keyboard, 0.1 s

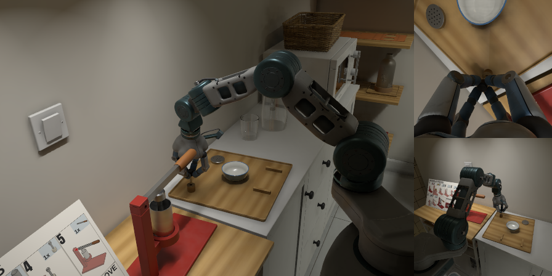R -85 657 1031, -8 97 21, -44 16 -88, 17, tips 0 -19 157, 19 0 157, 0 17 157, -17 0 156. Camera 740, -2 46 89, 100 4 0

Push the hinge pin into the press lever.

> r9 x15
